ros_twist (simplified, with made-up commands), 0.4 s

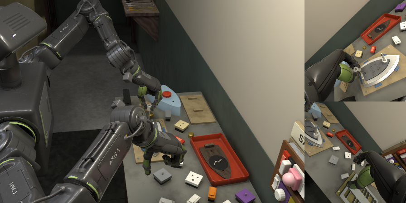R 418 -225 153, 0 0 -100, 94 34 0, 68, tips 15 5 125, 24 88 126, 6 88 126, -10 40 66, -21 39 59. L 439 114 117, 0 0 -100, -100 0 0, 8, tips 14 -33 124, 23 -55 126, 5 -57 125, -10 -43 56, -22 -42 51. Base. Camera 271 -856 782, 15 82 -55, 99 -16 3

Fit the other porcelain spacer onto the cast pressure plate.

right_twist: {linear: {x: 0.000, y: 0.000, z: 0.000}, angular: {x: 0.00, y: 0.00, z: 0.00}}
right_gripper: {position: 0.068}
right_thumb: {thumb_x: 0.000, thumb_y: 0.000, thumb_z: 0.000}
right_index: {index_x: 0.000, index_y: 0.000, index_z: 0.000}
right_middle: {middle_x: 0.000, middle_y: 0.000, middle_z: 0.000}
right_ring: {ring_x: 0.000, ring_y: 0.000, ring_z: 0.000}
right_little: {little_x: 0.000, little_y: 0.000, little_z: 0.000}
left_twist: {linear: {x: -0.001, y: 0.000, z: -0.056}, angular: {x: 0.00, y: 0.00, z: 0.00}}
left_gripper: {position: 0.000}
left_thumb: {thumb_x: 0.000, thumb_y: 0.000, thumb_z: 0.000}
left_index: {index_x: 0.000, index_y: 0.000, index_z: 0.000}
left_middle: {middle_x: 0.000, middle_y: 0.000, middle_z: 0.000}
left_ring: {ring_x: 0.000, ring_y: 0.000, ring_z: 0.000}
left_little: {little_x: 0.000, little_y: 0.000, little_z: 0.000}
cmd_vel: {linear: {x: 0.000, y: 0.000}, angular: {z: 0.000}}
